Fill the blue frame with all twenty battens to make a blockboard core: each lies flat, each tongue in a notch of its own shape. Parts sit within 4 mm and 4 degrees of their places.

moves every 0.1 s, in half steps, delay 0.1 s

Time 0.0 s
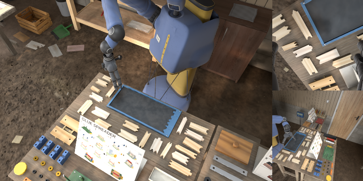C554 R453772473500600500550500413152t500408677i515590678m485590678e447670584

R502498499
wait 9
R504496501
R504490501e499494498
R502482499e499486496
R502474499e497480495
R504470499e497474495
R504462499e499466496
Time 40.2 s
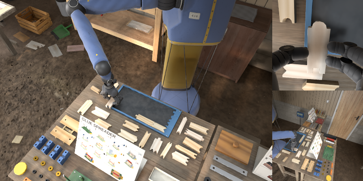C554 R453818455499600500595501470031t500472659i515526661m485526660e404692540

R562502471498408499500e515474428
R562504471498410499500e518462424
R570504465498396499500e521466416
R569508467500396500500
R555510473500420500500
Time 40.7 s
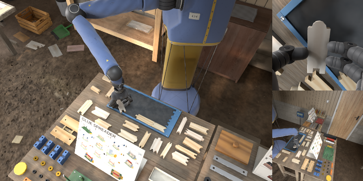C554 R468820447500600499589501545031t500472659i515526661m485526660e408687524

R540510482498440499500
R530504487498456499500
R521500493500472500500
R511498497500486500500
R506498500498494499500
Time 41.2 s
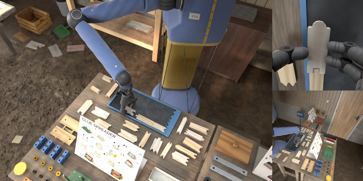C554 R478822441499600500552501586031t500472659i515526661m485526660e413688512

hold
hold
hold
R502500501
R502504501
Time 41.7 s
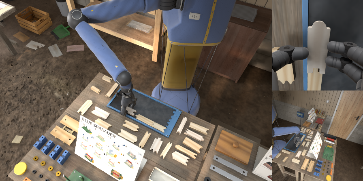C554 R478823441500600499550501586031t500472659i515526661m485526660e413688512

R502510501
R501516502e507502489
R504518501e507504489
R504516501500498500500t500506497i500494498
R504510501
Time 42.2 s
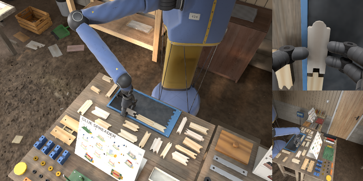C554 R479828441500600499550501587031t500472659i515526661m485526660e414689510

R505502497
R507496496
R509496496
R514496495
R516496494
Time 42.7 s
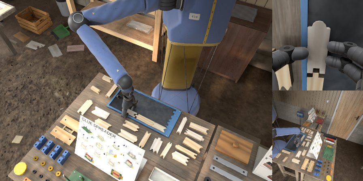C554 R480828439500600499550501587031t500472659i515526661m485526660e415689507

R514496495
R509498496
hold
R502496501
hold
hold
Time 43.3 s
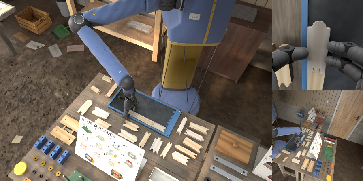C554 R482828438500600499550501587031t500472659i515526661m485526660e416689505

Rt500505498i500495498m500496498
Rt500502499i500498499m500499499
Rt500499500i500501500m500501500
Rt500498500i500502500m500502500
Rt500496500i500504500m500504500
Rt500496500i500505500m500504500
Ri500503500
hold
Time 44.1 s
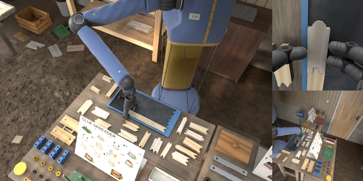C554 R482828438500600499550501587039t500469659i515530661m485530660e416689505

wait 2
Ri500500499
R501488502t500500499
R504476501
R510466501
R519462497
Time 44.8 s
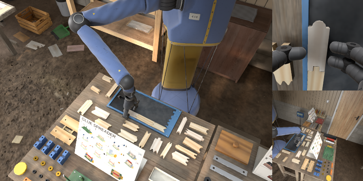C554 R482826438500600499550501587040t500468658i515530660m485531660e415689506

R546466490
R577474482e533486439
R604486474
R624492471502498501500
R632496472
